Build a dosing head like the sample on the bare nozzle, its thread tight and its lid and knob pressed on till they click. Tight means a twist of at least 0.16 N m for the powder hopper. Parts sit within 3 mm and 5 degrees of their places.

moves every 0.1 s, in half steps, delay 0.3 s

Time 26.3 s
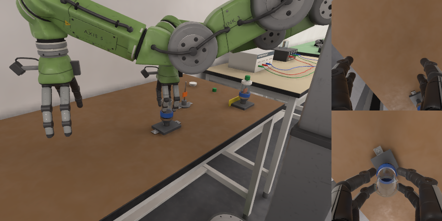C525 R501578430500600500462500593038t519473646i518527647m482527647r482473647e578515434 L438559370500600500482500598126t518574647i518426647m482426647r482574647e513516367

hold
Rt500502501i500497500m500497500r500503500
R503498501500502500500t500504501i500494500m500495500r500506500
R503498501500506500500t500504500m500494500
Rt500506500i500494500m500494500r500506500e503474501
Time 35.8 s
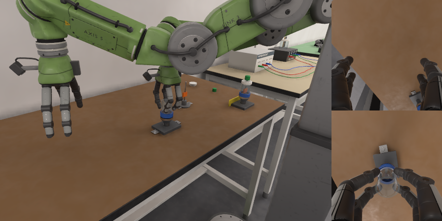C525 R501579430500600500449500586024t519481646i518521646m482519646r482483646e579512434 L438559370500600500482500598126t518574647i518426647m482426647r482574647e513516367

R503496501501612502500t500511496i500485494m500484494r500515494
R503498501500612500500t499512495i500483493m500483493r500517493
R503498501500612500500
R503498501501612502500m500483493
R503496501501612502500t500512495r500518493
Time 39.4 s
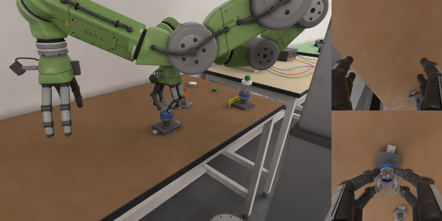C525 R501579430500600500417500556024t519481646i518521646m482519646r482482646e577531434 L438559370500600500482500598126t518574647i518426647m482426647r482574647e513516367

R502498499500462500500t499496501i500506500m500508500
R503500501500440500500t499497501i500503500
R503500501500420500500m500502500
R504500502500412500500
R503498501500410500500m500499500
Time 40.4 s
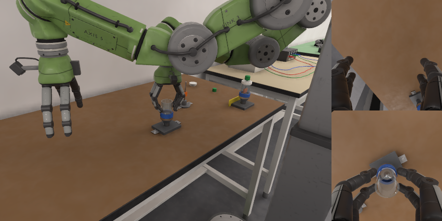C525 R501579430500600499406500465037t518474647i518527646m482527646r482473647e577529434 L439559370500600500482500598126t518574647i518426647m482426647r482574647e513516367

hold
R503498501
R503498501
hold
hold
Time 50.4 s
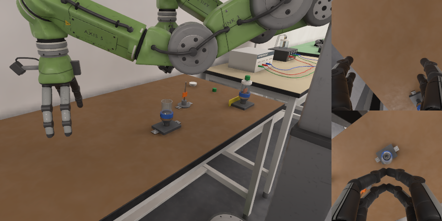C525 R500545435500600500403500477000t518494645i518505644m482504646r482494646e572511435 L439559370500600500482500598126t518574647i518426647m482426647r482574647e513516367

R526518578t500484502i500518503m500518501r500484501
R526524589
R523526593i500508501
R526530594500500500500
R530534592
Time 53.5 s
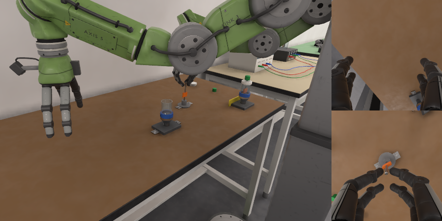C525 R521574485500600500403500477009t518488647i518513647m482513646r482487646e586524445 L439559370500600500482500598126t518574647i518426647m482426647r482574647e513517367

Rt500499499i500500499m500496500r500504500
Rr500504500
Rt500507498i500491497m500493497r500506497
Rt500512495i500483493m500486492r500513493
Rt500515494i500478490m500481489r500518490
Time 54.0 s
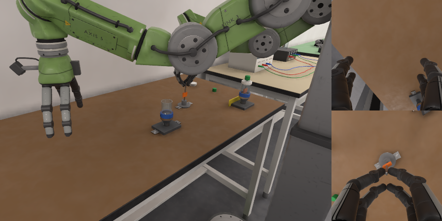C525 R521574485500600500403500477005t518490647i518510647m482506647r482492647e586524445 L439559370500600500482500598126t518574647i518426647m482426647r482574647e513517367

hold
Rt500514493
R502496499
R502480499
R502462499
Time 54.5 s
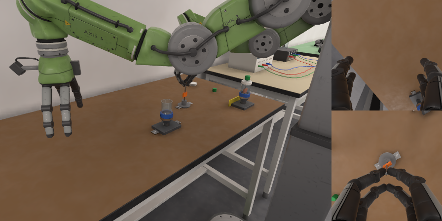C525 R521574485500600500403500477000t518492647i518508647m482504646r482494646e586524445 L439559370500600500482500598126t518574647i518426647m482426647r482574647e513517367

R499446498
R494440494
R473444474
R456454450
R453458430
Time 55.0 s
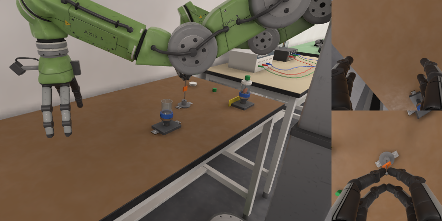C525 R521565485499600500403500477000t518492646i518508647m482504646r482494646e585521445 L439559370500600500482500598126t518574647i518426647m482426647r482574647e513517367

R458460415
R466462408
R473464404
R479466403
R479470403
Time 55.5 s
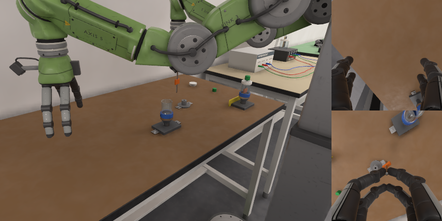C525 R510553468500600501403500477000t518492646i518508647m482504646r482494646e579515444 L438559370500600500482500598126t518574647i518426647m482426647r482574647e513517367

R478478406
R478486413
R481492434
R488496456
R496496477
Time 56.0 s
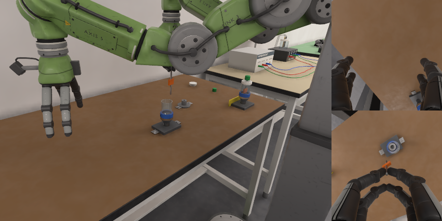C525 R503546443500600501403500477000t518492646i518508647m482504646r482494646e575511437 L439559370500600500482500598126t518574647i518426647m482426647r482574647e513517367

hold
hold
Re509464499
hold
hold
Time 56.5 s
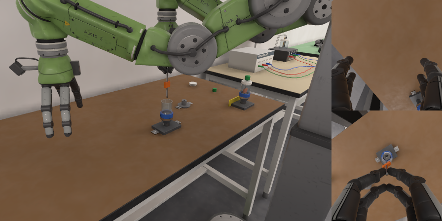C525 R500545434500600500403500477000t518492646i518508647m482504646r482494646e572510435 L438559370500600500482500598126t518574647i518426647m482426647r482574647e513517367

R502512496500506500500
R502526492500510500500e503514498
R503546493500508500500e510518497
R503560498e512524500
R503556498
R503542501
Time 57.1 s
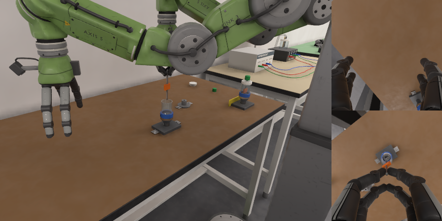C525 R500548434500600500402500480000t518492646i518508647m482504646r482494646e572512434 L438559370500600500482500598126t518574647i518426647m482426647r482574647e513517367

R501532502
R504528502
R504526502
R505528504e507506500
R505528504
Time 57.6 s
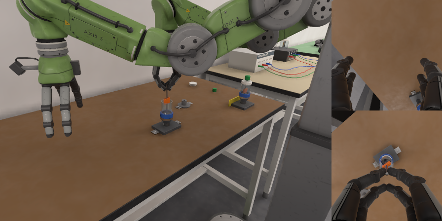C525 R500561433500600500402500482000t518492646i518509647m482504646r482494646e574518434 L438559370500600500482500598126t518574647i518426647m482426647r482574647e513517367

R504524502
R503514501
hold
R503500501
hold
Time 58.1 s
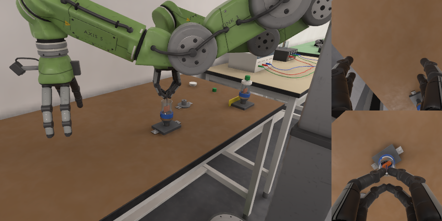C525 R500568434500600500402500482000t518492646i518509647m482504646r482494646e576521435 L439559370500600500482500598126t518574647i518426647m482426647r482574647e513517367

hold
hold
R504500502
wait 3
Rt500507497i500489495m500491496r500509496
Rt500499500i500499500m500499500r500501500
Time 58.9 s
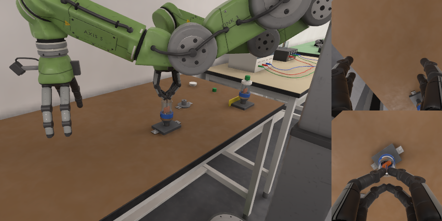C525 R500569434500600500402500482002t518491646i518509647m482505646r482493646e576521435 L438559370500600500482500598126t518574647i518426647m482426647r482574647e513517367

R503498501i500501500m500501500r500499500
Rt500499500i500502500m500501500r500499500
Rt500499499m500502499r500498499
R503494501t500498500i500502500m500502500r500498500
R503482501t500492500i500508500m500510500r500491500
R502470499t500487501i500513500m500516501r500486501
R502464499t500483500i500516499m500519500r500482500
R504468500i500512499m500515500r500486500
R503480501
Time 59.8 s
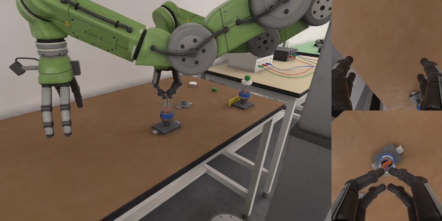C525 R500567435500600500402500482010t518487646i518513647m482510646r482489646e576520435 L438559370500600500482500598126t518574647i518426647m482426647r482574647e513517367

hold
hold
hold
R510498520t500497500i500504500m500503500r500497500
R518500545t500491500i500509500m500509500r500491500
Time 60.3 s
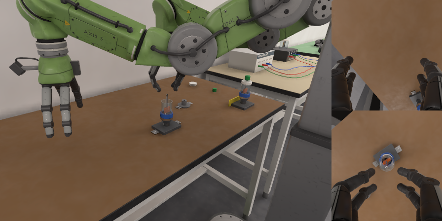C525 R500561435500600500402500482043t518470646i518529646m482530646r482471646e575518435 L439559370500600500482500598126t518574647i518426647m482426647r482574647e513517367

R527504572t500488500i500513500m500512500r500487500
R531508591m500510500
R531514603t500495500
R530518608502498499500
R533522606
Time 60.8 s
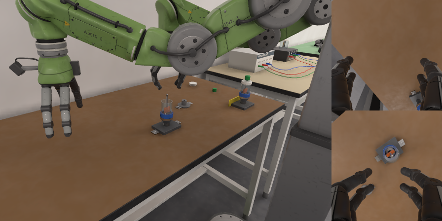C525 R503561443500600500402500482059t518462646i518537646m482537647r482463646e578518437 L438559370500600500482500598126t518574647i518426647m482426647r482574647e513517367

R537522604
R541524604503498501500
R543522602
R543524602
R542524605e498498532
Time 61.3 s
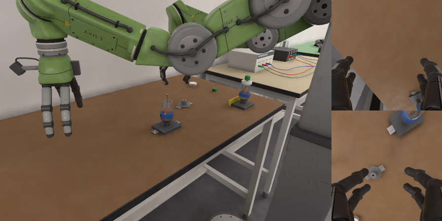C525 R511567472500600499402500481070t518457646i518543646m482543646r482457646e581520443 L438559370500600500482500598126t518574647i518426647m482426647r482574647e513517367

R540526605e494494536
R539526603502498499500
R539528603
R537528604
R536528602
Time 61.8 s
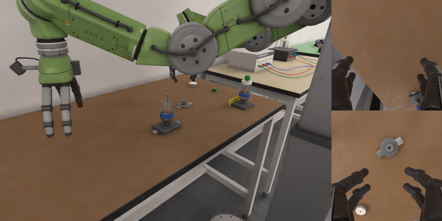C525 R522573500500600499402500480070t518457646i518543646m482543646r482457646e581520451 L439559370500600500482500598126t518574647i518426647m482426647r482574647e513517367

R537530604503498501500
R537532604
R536532602
R533530597
R530528589503498501500
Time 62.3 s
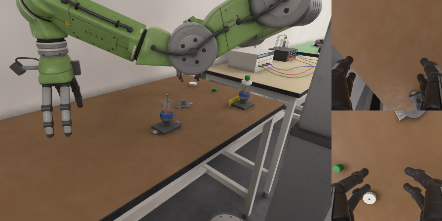C525 R531581527500600499402500478070t518457646i518543646m482543646r482457646e578518466 L439559370500600500482500598126t518574647i518426647m482426647r482574647e513517367

R525522569
R516514546
R508504521
R503498505
hold
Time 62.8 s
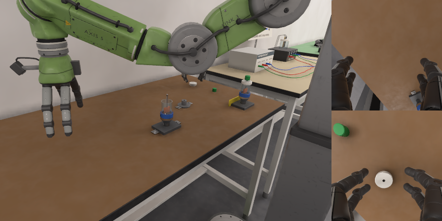C525 R540590552500600499403500477070t518457646i518543646m482543646r482457646e575512485 L439559371500600500482500598126t518574647i518426647m482426647r482574647e513517367

hold
hold
hold
hold
R499498498
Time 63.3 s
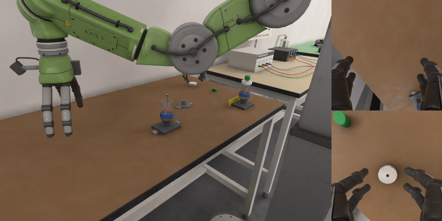C525 R541591555500600500403500477070t518457646i518543646m482543646r482457646e575510488 L439559370500600500482500598126t518574647i518426647m482426647r482574647e513517367

hold
hold
hold
R502508499t500506500i500494500m500494500r500506500
R502518499t500511500i500488500m500489500r500512500
R501522497t500512500i500488500m500488500r500512500
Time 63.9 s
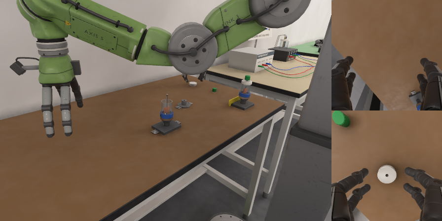C525 R540591555500600500403500477070t518457646i518543646m482543646r482457646e575510488 L439559371500600500482500598126t518574647i518426647m482426647r482574647e513517367

R501522497t500512500i500488500m500488500r500512500
R502518499t500512500i500489500m500488500r500512500
R500508500t500511500i500489500m500488500r500512500
Rt500503499i500496499m500496499r500504499
R502500499t500509497i500486496m500486495r500513496
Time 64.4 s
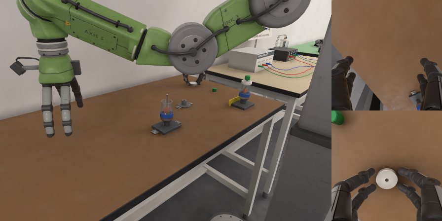C525 R540596555500600500403500477040t518473647i518529646m482529647r482471646e574511489 L439559371500600500482500598126t518574647i518426647m482426647r482574647e513517367

Rt500518492i500476490m500475489r500524490
Rt500519492i500475490m500474489r500525489
Rt500514495i500482493m500481493r500519493
hold
hold
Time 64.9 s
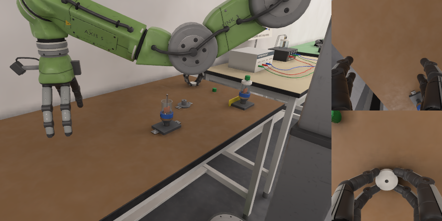C525 R540597555500600500403500477023t519481645i518520645m482520645r482481645e574510489 L439559371500600500482500598126t518574647i518426647m482426647r482574647e513517367

hold
R502496496
hold
hold
hold
R499480491
